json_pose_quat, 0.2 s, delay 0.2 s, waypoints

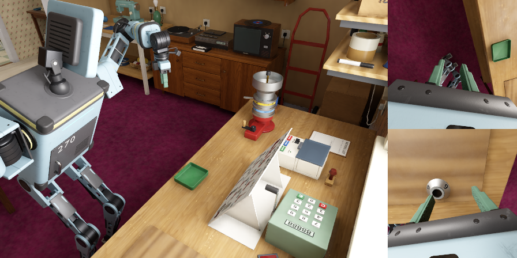R 490 -611 828, 0 0 -100, 0 -100 0, 83. L 324 409 1102, 0 0 -100, 70 -71 0, 36. Base. Camera 963 -634 1687, -35 74 -58, 91 41 -3
{"right": {"position": [0.490, -0.611, 0.828], "rotation": [0.001, -1.000, 0.000, 0.002], "gripper": 0.083}, "left": {"position": [0.324, 0.409, 1.102], "rotation": [0.001, -0.926, -0.378, 0.002], "gripper": 0.036}, "base": [0.000, 0.000, 0.000]}

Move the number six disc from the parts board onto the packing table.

{"right": {"position": [0.489, -0.570, 0.838], "rotation": [0.000, -1.000, 0.001, -0.001]}, "left": {"position": [0.324, 0.409, 1.101]}, "base": [0.000, 0.000, -0.001]}
